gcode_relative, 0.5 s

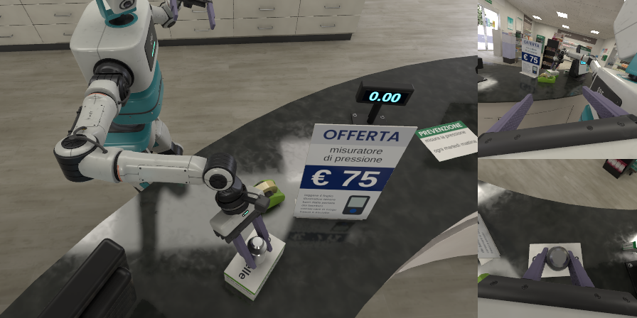R 447 -698 108, 31 -35 -88, -74 -67 0, 48. L 292 110 273, 12 -97 -21, -91 -19 38, 128. Camera 378 -964 836, 4 61 -79, 100 -7 0

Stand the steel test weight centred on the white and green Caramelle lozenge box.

T1 G91 G1 X0.4 Y0.3 Z-8.9 A0.0 B0.0 C0.0 S37.5
